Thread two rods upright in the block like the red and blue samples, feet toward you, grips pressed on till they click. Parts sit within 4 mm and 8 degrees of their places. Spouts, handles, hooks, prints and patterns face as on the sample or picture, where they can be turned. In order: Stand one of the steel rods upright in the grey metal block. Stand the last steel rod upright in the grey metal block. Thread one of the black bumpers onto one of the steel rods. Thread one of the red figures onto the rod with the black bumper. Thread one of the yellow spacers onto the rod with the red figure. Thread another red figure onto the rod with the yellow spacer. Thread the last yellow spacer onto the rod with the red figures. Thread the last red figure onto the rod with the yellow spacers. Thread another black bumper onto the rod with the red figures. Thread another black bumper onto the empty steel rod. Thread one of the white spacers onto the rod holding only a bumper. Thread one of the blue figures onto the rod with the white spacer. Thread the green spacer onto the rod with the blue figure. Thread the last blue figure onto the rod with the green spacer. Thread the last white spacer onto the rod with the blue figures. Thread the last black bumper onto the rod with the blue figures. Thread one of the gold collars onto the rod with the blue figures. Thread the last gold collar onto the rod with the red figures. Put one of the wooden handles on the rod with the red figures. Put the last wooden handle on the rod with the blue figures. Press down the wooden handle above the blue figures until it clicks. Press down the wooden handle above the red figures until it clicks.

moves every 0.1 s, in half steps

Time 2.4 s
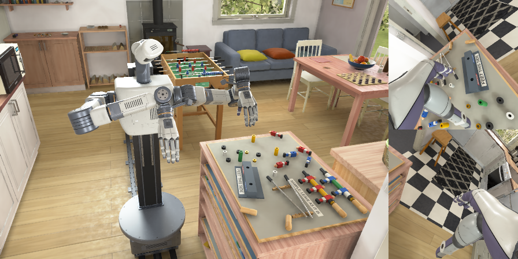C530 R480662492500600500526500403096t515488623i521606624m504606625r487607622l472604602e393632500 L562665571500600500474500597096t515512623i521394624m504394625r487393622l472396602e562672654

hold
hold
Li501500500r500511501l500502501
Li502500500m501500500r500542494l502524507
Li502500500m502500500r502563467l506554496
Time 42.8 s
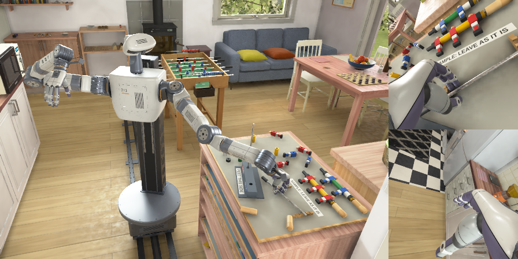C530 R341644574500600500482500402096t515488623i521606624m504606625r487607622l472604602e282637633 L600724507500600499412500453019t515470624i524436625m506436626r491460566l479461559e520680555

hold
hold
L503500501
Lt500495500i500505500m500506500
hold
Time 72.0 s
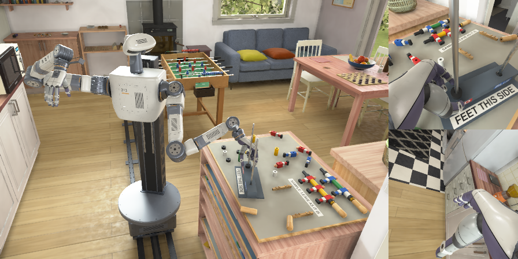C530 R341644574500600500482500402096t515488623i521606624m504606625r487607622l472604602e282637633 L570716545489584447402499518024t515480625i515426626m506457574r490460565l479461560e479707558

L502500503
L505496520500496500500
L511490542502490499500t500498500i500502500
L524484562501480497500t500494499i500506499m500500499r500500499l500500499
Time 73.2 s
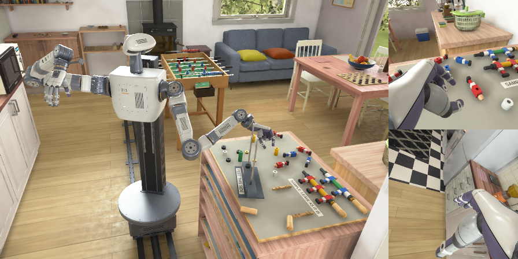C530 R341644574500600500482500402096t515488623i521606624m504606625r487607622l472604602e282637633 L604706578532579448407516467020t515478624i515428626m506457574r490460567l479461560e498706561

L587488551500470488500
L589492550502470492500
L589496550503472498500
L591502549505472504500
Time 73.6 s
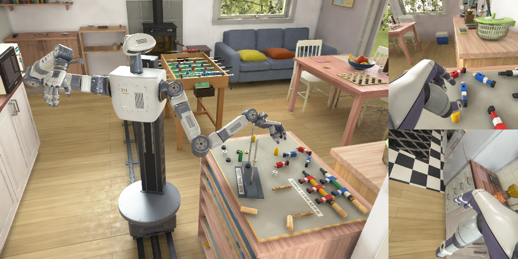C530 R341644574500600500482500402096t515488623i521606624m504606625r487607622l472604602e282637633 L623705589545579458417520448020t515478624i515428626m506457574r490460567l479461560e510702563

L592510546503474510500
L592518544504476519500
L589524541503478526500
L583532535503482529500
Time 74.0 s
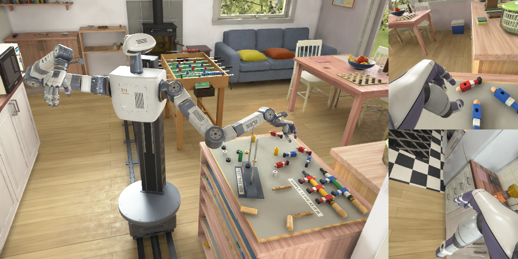C530 R341644574500600500482500402096t515488623i521606624m504606625r487607622l472604602e282637633 L642709599539586467424509435020t515478624i515428626m506457574r490460567l479461560e528692569

L572536528502484527500
L553534516500486521500
L534528506501490513500
L513518499
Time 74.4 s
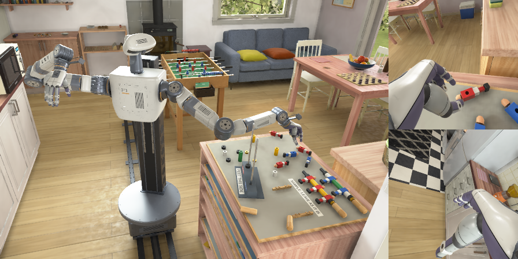C530 R341644574500600500482500402096t515488623i521606624m504606625r487607622l472604602e282637633 L652716602530591470429500429020t515478624i515428626m506457574r490460567l479461560e540684577

L503506498
hold
L500500500
L502502499
L504512495
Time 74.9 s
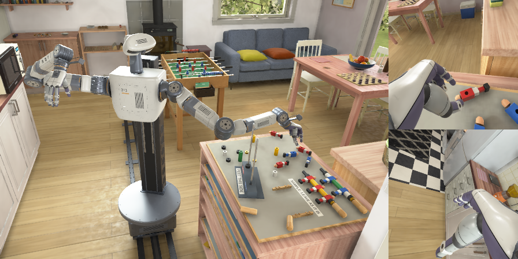C530 R341644574500600500482500402096t515488623i521606624m504606625r487607622l472604602e282637633 L652717602530591470429500429020t515478624i515428626m506457574r490460567l479461560e541684578

L508524491
L511532487
L511532487
L510528490
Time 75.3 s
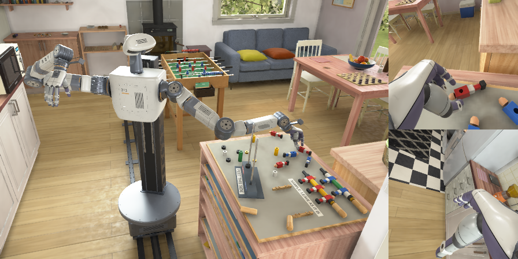C530 R341644574500600500482500402096t515488623i521606624m504606625r487607622l472604602e282637633 L654723600530591470429500429020t515478624i515428626m506457574r490460567l479461560e541685580

L508522493
L504512495
hold
hold
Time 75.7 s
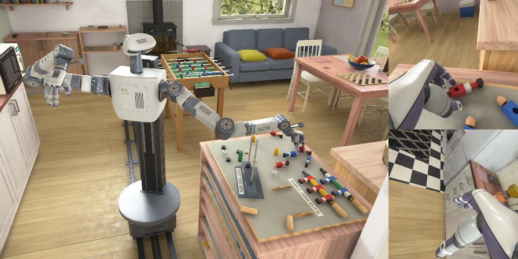C530 R341644574500600500482500402096t515488623i521606624m504606625r487607622l472604602e282637633 L656726598530591470429500429020t515478624i515428626m506457574r490460567l479461560e542685581

Lt500495500i500507499
Lt500489500i500513500
Lt500489500i501512500
Lt500491500i500505500
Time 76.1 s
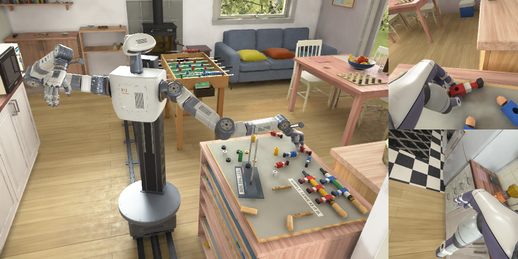C530 R341644574500600500482500402096t515488623i521606624m504606625r487607622l472604602e282637633 L656726599530591470429500429007t515469625i516438626m506457575r490460567l479461560e542685581

Lt500501500i500503499
Lt501492497i502513496m500500498r500500498l500500499
Lt502481493i504523491m500500497r500500497l500500497
Lt503473489i505527488m500500497r500500497
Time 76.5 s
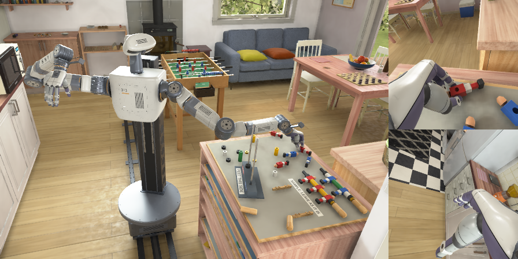C530 R341644574500600500482500402096t515488623i521606624m504606625r487607622l472604602e282637633 L656726598530591470429500429005t515469624i516441625m506457572r490460564l479461558e542685581

Lm500500497r500500497l501500497
Lt503472489i505527488m500500497r500500497
Lt503473489m500500497r500500497l500500498
Li505527487m500500497r500500497l500500498
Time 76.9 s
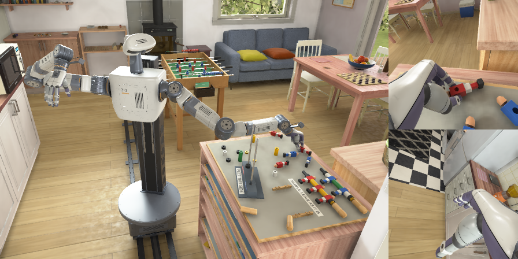C530 R341644574500600500482500402096t515488623i521606624m504606625r487607622l472604602e282637633 L656726598530591470429500429005t515468624i516441626m506456569r490460561l479461555e542685581

hold
L500496500500502500500m500500497r500499497l500499498
L498484501500506500500
L496468500500512500500m500500497l500499498
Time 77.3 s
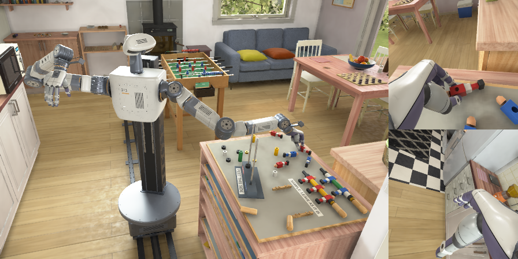C530 R341644574500600500482500402096t515488623i521606624m504606625r487607622l472604602e282637633 L655723599529591469427500431005t515468624i517441626m506456566r490459558l479460553e542685581

L477460492499522503500
L451458482500530504500m500499498r499499499l500499499
L428460472500534504500
L415460466500534504500
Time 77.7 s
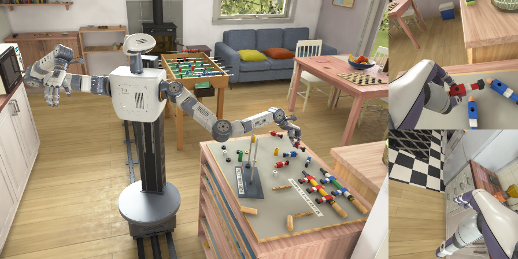C530 R341644574500600500482500402096t515488623i521606624m504606625r487607622l472604602e282637633 L644715594519591464414498448005t515468624i517441626m506455563r490459557l478459552e537685574

L413464465500532504500t504473489r500498499l500499499
L419470468503530505500
L439478475502522503500
L458486483500514504500
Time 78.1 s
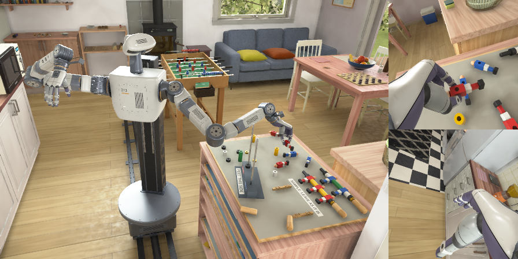C530 R341644574500600500482500402096t515488623i521606624m504606625r487607622l472604602e282637633 L628709588511592463406497465005t515468624i517441626m506455563r490457556l478458551e529687566

L478494490499508503500
hold
hold
hold
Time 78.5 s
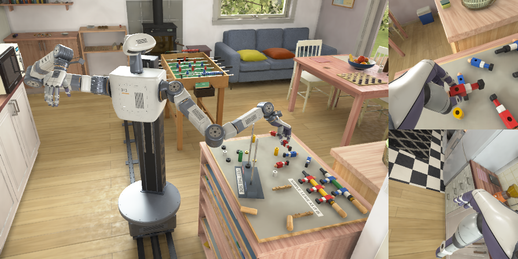C530 R341644574500600500482500402096t515488623i521606624m504606625r487607622l472604602e282637633 L626708587509592463406496467005t515468624i517441626m506455563r490457556l478458551e527687565

R500498500 L500496500
R500490500e500490500 L500490500e501494502
R500478500e500478500 L500478500e499482503
R500468500e500466500 L501468502e499468503
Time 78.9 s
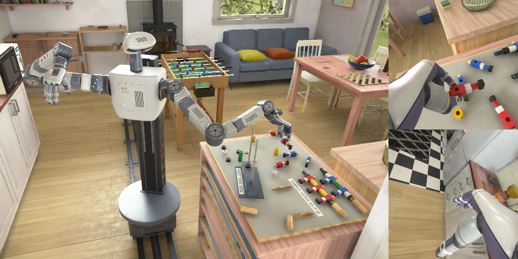C530 R341640574500600500482500402096t515488623i521606624m504606625r487607622l472604602e282635633 L626705587509592462406496467005t515468624i517441626m506455563r490457556l478458551e528686566

R500458500e500458500 L499458503e500458500
R500450500e501454497 L498450501e502454499
R500448500e501454495 L500446500t505473489m500500499e502454499
R500454500e501456497 L502454499e502456499
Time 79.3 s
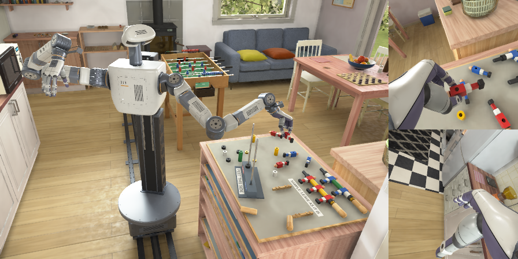C530 R341630574500600500482500402096t515488623i521606624m504606625r487607622l472604602e282625632 L626694587509592462406496467005t516468624i517441626m506455563r490457556l478458551e528676566

R500458500e500460500 L500460500e500460500
R500458500e500458500 L500458500e500460500
R500460500e500460500 L500458500e500460500
R500464500e500462500 L500462500e500462500
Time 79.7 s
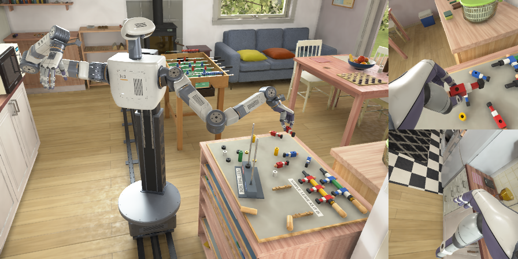C530 R341621574500600500482500402096t515488623i521606624m504606625r487607622l472604602e282616632 L626685587509592462406496467005t516468624i517441626m506455562r490457556l478458551e528667566

R500464500e500462500 L500464500e498462501
R500458500e500458500 L500458500e500458500
R500458500e500458500 L500458500e499458498
R500462500e500462500 L500462500e500462500
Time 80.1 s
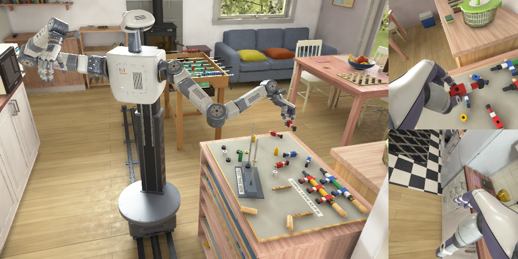C530 R341613574500600500482500402096t515488623i521606624m504606625r487607622l472604602e282608632 L626677587509592462406496467005t516468624i517441626m506455562r490457556l478458551e528659566

R500462500e500462500 L500462500e500462500
R500460500e500462500 L500462500e500462500
R500464500e498462501 L500464500e500462500
R500462500e500460500 L500460500e500460500
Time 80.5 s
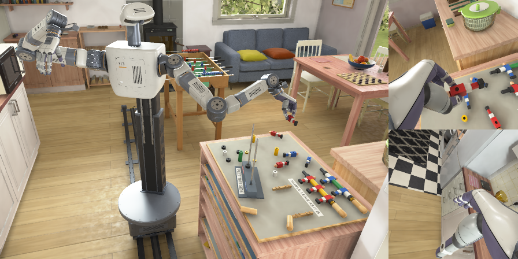C530 R341605574500600500482500402096t515488623i521606624m504606625r487607622l472604602e282600632 L626669587509592462406496467005t516468624i517441626m506455562r490457556l478458551e528651566

R500460500e500460500 L500458500e500460500
R500460500e500460500 L500460500e500462500
R500464500e498462501 L500464500e498462501
R500468500e499462505 L500468500e497460499
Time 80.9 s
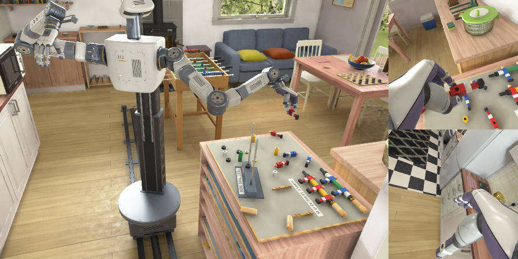C530 R341596574500600500482500402096t515488623i521606624m504606625r487607622l472604602e282591632 L626660587509592462406496467005t516468624i517441626m506455562r490457556l478458551e528642566

R498478501e498470508 L500478500e497468499
R498488501 L500488500
hold
hold
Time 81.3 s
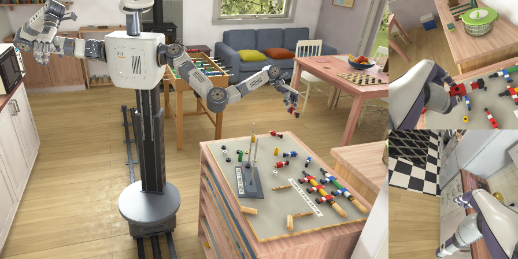C530 R341594574500600500482500402096t515488623i521606624m504606625r487607622l472604602e282587633 L626658587509592462406496467005t516468624i517441626m506455562r490457556l478458551e528638566

hold
hold
L479492491500506500500
L454486480501514502500
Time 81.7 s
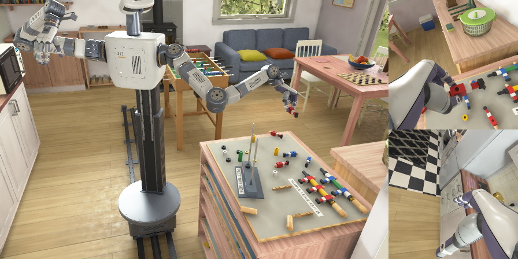C530 R341594574500600500482500402096t515488623i521606624m504606625r487607622l472604602e282587633 L623658586508592462405496470005t516468624i517441626m506455562r490457556l478458551e527638565

L432480466501520502500
L417476456501526502500
R499500498 L408478449500528500500
L406482446499528498500
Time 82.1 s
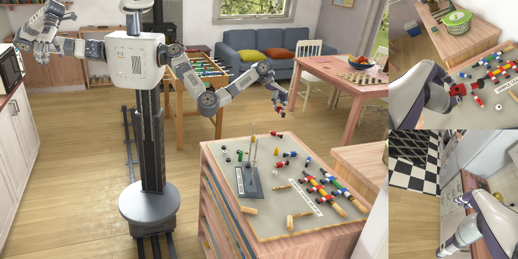C530 R341594574500600500482500402096t515488623i521606624m504606625r487607622l472604602e282587633 L605653576501593462401496488005t516468624i517441626m506455562r490457556l478458551e517641559

L410486444497528499500
L412488440497528499500
L410492436496528498500
L412496435495528499500
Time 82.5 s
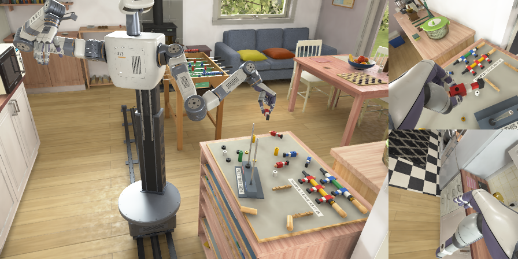C530 R341594574500600500482500402096t515488623i521606624m504606625r487607622l472604602e282587633 L586651563495592461400498508005t516468624i517441626m506455562r490457556l478458551e502643553

L418496434495530499500
L431496441495530499500
L453498455497524499500
L477500472498518501500
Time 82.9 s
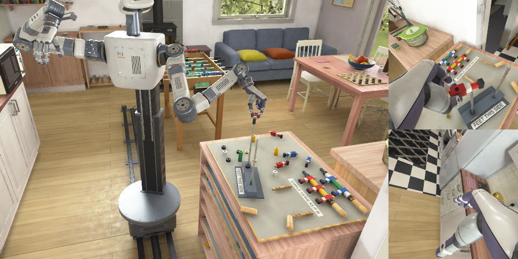C530 R340594574500600500482500402096t515488623i521606624m504606625r487607622l472604602e282587633 L573650553489591460403500526005t516468624i517441626m506455562r490457556l478458551e491645550

L493500488498510501500
Lt505472489i504526488
L500500500
hold
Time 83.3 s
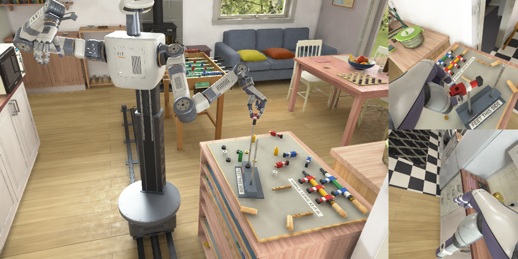C530 R341594574500600500482500402096t515488623i521606624m504606625r487607622l472604602e282587633 L572650551487591460405500530005t518468624i516441625m506455562r490457556l478458551e490644550

L499500498
L497504488500498500500
L494506478500496500500
L492506474500496500500t501473489
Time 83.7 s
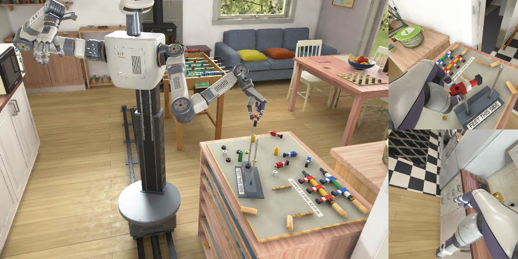C530 R341594574500600500482500402096t515488623i521606624m504606625r487607622l472604602e282587633 L572651548488591459404500528005t519468624i516441625m506455562r490457556l478458551e488645550

L491506477
L496508486
L500512496500504500500
L503512501500506500500
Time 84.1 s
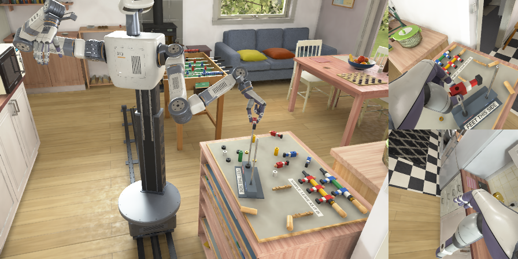C530 R341594574500600500482500402096t515488623i521606624m504606625r487607622l472604602e282587633 L571653545487591460404500529005t519468624i516441625m506455562r490457556l478458551e485645550

L503512501500508500500
L500514500500510500500t500473489
L500520500500512500500
L502532499500520500500
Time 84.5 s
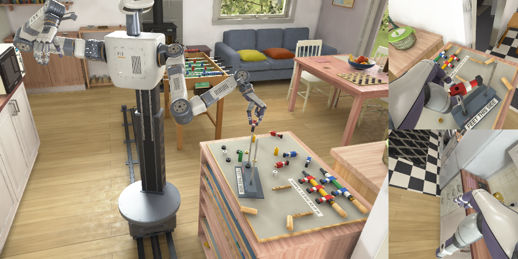C530 R341594574500600500482500402096t515488623i521606624m504606625r487607622l472604602e282587633 L571656545485591460407500535005t518468624i516441625m506455562r490457556l478458551e487647551

L503544498500528500500
L503556498500534500500
L502560496500538500500
L502562496500538500500
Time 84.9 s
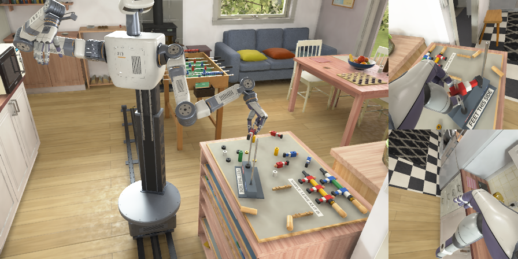C530 R341594574500600500482500402096t515488623i521606624m504606625r487607622l472604602e282587633 L571669545474591467420500560005t518468624i516441625m506455562r490457556l478458551e492652556

L503558498500538500500
L501560497500538500500t499473489i505527488
L502560496500538500500
L502562496500538500500
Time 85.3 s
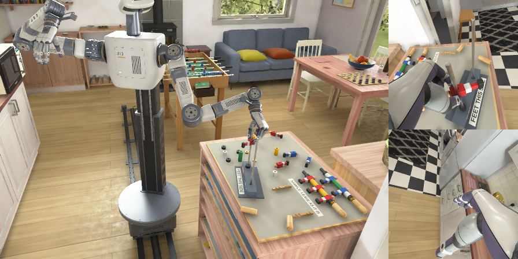C530 R341594574500600500482500402096t515488623i521606624m504606625r487607622l472604602e282587633 L571682544466591475440499580005t514468624i516441626m506455562r490457556l478458551e498657562

L502560496499538498500e529516527
L502560496500536500500
L502560496500538500500t505475490
L501560497500538500500
